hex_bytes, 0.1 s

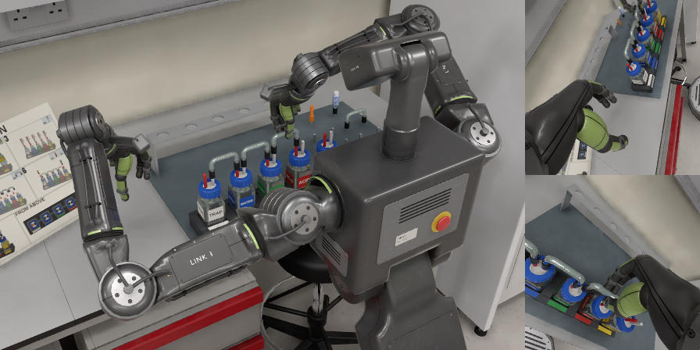R 43 808 1250, 7 100 -3, -50 6 87, 7, tips 15 34 124, 24 56 125, 6 56 126, -10 43 56, -22 42 51. L -274 755 978, 0 100 -1, -31 -1 -95, 60, tips 15 -9 124, 24 -85 125, 6 -85 126, -10 -40 66, -22 -40 59. Base. Camera 1038, -1 60 80, 100 2 0

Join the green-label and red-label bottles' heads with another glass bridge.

7FF804832800800800FFF8008008008008008008008008008008008008008008008008008008008008005EC800800800800800800800800800800800800800800800800800800
